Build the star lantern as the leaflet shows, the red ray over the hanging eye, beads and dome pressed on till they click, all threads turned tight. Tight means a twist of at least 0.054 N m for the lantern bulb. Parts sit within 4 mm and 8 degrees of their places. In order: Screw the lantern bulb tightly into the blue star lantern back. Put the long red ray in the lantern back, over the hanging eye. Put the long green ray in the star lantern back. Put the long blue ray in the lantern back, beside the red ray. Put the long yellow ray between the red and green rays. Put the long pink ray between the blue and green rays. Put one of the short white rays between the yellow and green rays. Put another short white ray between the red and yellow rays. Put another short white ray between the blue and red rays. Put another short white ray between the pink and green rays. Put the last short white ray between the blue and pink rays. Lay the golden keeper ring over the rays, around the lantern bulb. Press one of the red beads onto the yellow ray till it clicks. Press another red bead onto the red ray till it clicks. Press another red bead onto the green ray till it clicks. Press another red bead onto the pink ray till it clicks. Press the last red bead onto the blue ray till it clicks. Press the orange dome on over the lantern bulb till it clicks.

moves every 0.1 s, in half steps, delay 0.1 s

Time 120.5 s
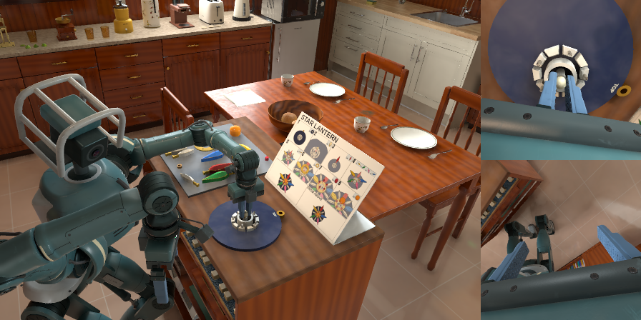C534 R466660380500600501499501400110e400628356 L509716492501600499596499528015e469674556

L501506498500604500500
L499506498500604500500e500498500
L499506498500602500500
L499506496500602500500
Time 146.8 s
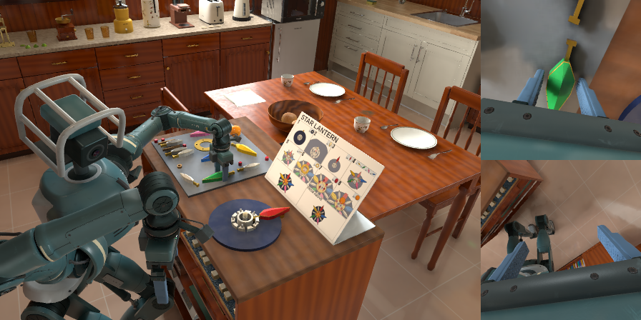C534 R466660380500600501499501400110e400628356 L487723556501600500551499414052e425682598

L500500500
hold
L500500500500500500460
L500500500500500500460
L500500500500500500460
L500500500500500500462
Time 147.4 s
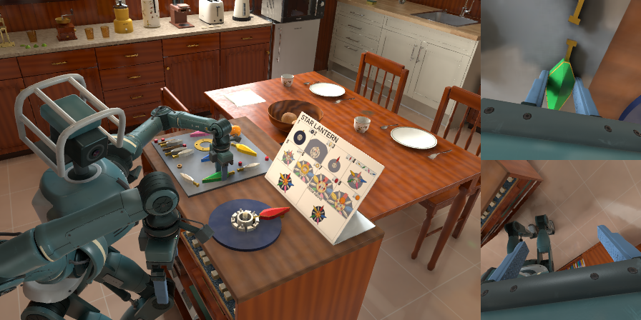C534 R466660380500600501499501400110e400628356 L487723556501600500551499414037e425682598

hold
hold
L500490500
L501476498
L501456496
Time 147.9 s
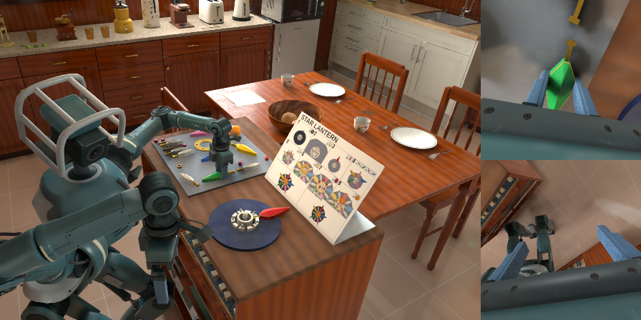C534 R466660380500600501499501400110e400628356 L487721556501600500551499414037e425681598

L500442494500502500500
L500444479500508500500e519478491
L502458461500514500500
L503476437500524500500
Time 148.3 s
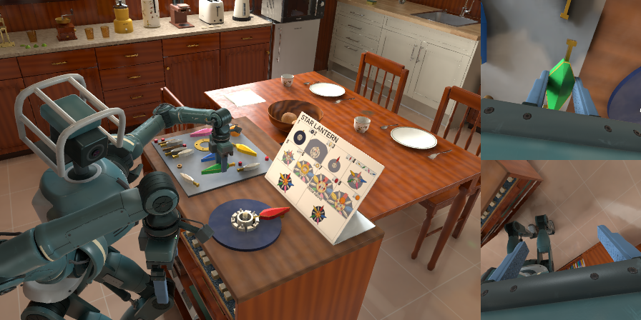C534 R466660380500600501499501400110e400628356 L487710552501600500546499411037e430677596

L502490418500530500500
L501498405500536500500
L503500399500538500500
L503500397500538500500
